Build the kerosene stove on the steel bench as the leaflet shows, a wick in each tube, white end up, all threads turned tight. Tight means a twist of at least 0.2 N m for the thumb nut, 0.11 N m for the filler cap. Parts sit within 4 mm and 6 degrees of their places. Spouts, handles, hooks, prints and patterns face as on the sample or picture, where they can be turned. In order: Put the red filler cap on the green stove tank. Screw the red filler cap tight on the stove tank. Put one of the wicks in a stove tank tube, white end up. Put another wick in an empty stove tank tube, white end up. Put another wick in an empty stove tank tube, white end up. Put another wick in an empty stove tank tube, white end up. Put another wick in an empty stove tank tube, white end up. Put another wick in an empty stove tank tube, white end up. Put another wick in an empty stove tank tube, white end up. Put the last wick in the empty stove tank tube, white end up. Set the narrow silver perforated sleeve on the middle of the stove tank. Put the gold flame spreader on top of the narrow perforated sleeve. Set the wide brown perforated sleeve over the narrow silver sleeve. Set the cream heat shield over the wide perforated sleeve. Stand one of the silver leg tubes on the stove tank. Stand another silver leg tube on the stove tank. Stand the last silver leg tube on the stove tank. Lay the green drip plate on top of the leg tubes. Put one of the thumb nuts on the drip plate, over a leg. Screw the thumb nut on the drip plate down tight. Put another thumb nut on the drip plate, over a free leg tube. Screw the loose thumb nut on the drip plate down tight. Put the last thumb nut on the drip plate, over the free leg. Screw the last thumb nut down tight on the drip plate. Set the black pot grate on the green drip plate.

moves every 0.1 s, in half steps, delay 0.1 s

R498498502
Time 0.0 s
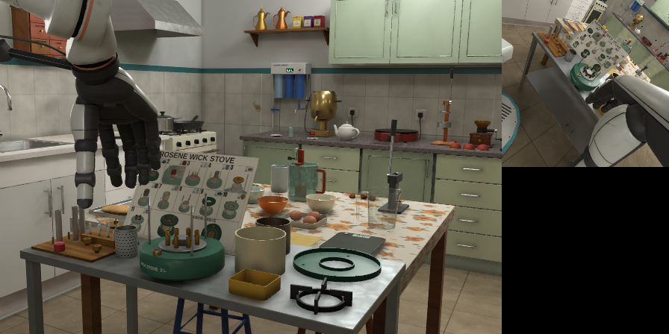C508 R441535457500600501508499600136t521485675i530648677m506649678r482650673l460647646e359451480

Ri499500500m500498500
Ri497500500m500473498r500485502l500497502
Ri494500500m501437479r501441491l502469509
Ri493500499m502424446r502417458l509424494
Rm503447440r503432425l510415454
Rm502479459r502471436l506448436
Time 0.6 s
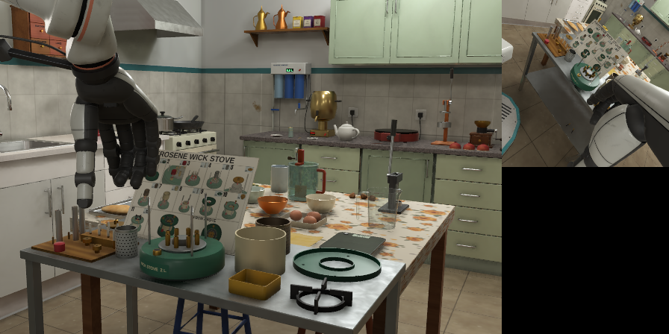C508 R441535457500600501508499600103t521484675i523645677m507572638r484571644l467585649e359451480

Rm501496485r501495468l501487452
Rm500499491l500502483
Rm500500493r501500497l501500495
Rl501500497 B499496500
Rl501500497 B497485500
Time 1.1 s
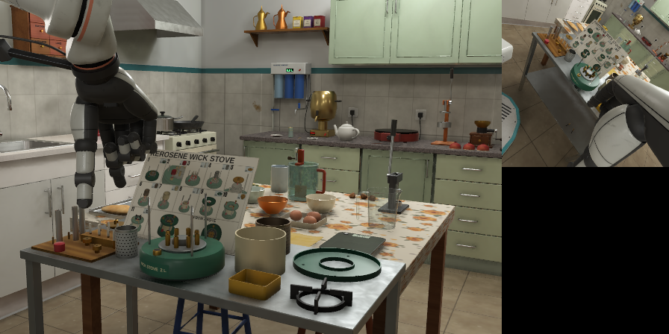C508 R441535457500600501508499600097t521484675i522643678m509562606r486557595l470554588e359451480

B495470500
Rl500501498 B493457501
B491448501
B490443501
B490442500
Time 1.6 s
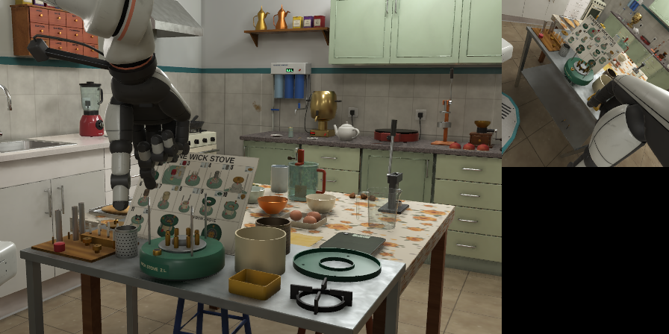C508 R457535452500600500508500600097t521484675i522643678m509562605r486557594l470555585e376451476

B490446500
B492455501
B494466501
B497481500
hold
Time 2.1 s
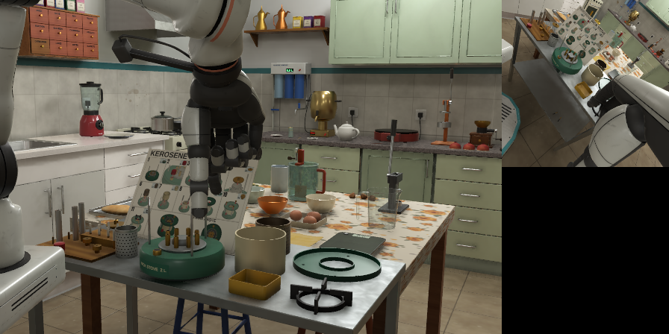C508 R485536445499600501508499600097t521484675i522643678m509562605r486557594l470555585e403451469

hold
hold
hold
hold
hold
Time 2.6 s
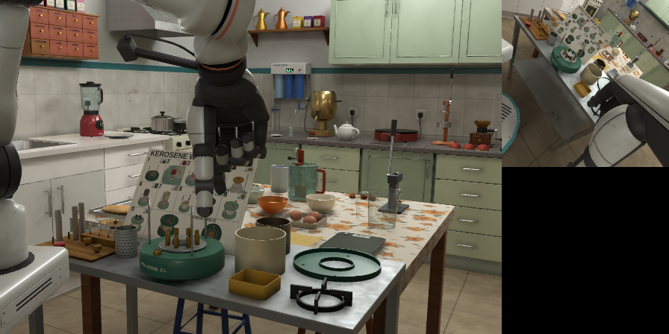C508 R485535445500600501508499600097t521484675i522643678m509562605r486557594l470555585e403451469

hold
R498474506t500501500i499500500
R497454514t500507501i500495500
R492458552t500512501i500490500
R490480591500502500500t500515501i500489500
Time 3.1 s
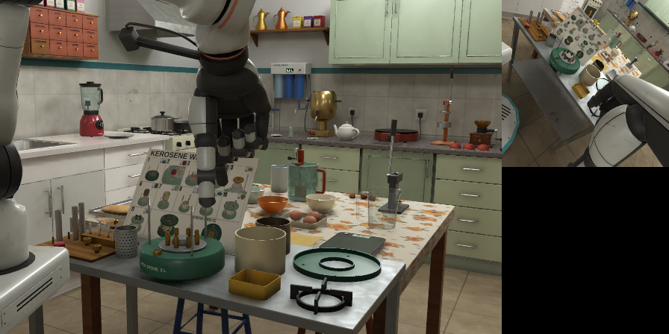C508 R485531446500600501508499600093t522487676i521641678m509562605r486557594l470555585e402450469

R487494613500504500500t500513500i500490499
R487502613502504500500t500513500i500489500
R487506613504506500500t500513500i500489500
R487508611504508498500t500513500i500487500
R487508613504508498500t500511500i500488500
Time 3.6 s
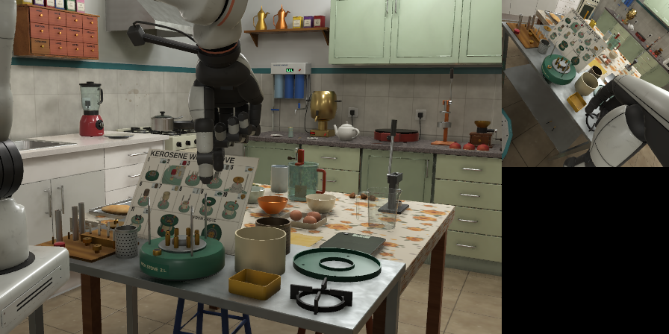C508 R482529476499600501512499599058t522512677i521620678m509562605r486557594l470555585e388445482

R487508615504508498500t500510500i500488500
R487508613506508498500t500510500i500489500
R487508613506508496500t500509500i500495500
R487508611506508496500t500498500i500499500
R485508611506508498500t500505499i500491499m500500499r499500499l501500498
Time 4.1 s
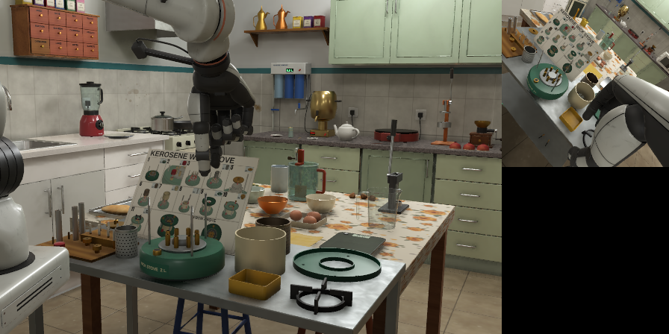C508 R479532506501600502519498598035t522527677i522605678m509562605r486557594l470555585e377444487

R481508611506508498500t500501500i500498500m500500501r499500500l501500500
R477508609506508498500t500505500i500499500m500500501
R471508607506508496500t500506499i500495499m500500499r500501500l500501500
R467510606504508496500t501513498i501486497m500500495r500500496l500500496
R461510604506508498500t500501500i499500500m500500501r501500500l501500500
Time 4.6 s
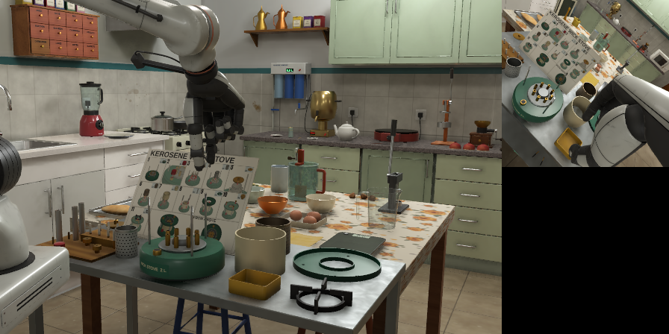C508 R474534533501600504525496597029t522531676i522601678m509562605r486557593l470555585e370445486

R455510604506508498500t499496501i499507501m500500503r500500502l500500501
R448510598506508498500l500500502
R440508595506508498500
R434510591506508498500
R430510585506508498500
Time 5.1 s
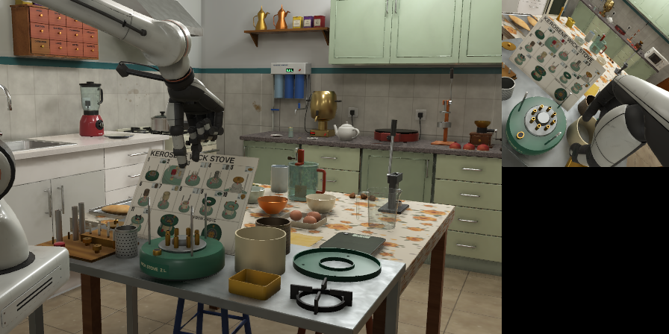C508 R460537563503600505533494594029t521531676i521602678m509561606r486557594l469556584e363446480

R423510579506508498500
R417510574506508498500
R413510568506508500500
R413508562506508500500
R416508552504506500500
